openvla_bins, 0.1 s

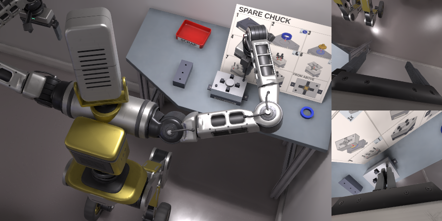R 306 -151 1516, 2 48 88, 77 55 -32, 4. L -449 -289 1497, 2 47 88, -95 -26 17, 110. Base. Camera 1408, -2 -47 -88

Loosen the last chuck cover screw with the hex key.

127 127 128 127 105 89 0 128 128 128 128 128 128 255 128 128 128
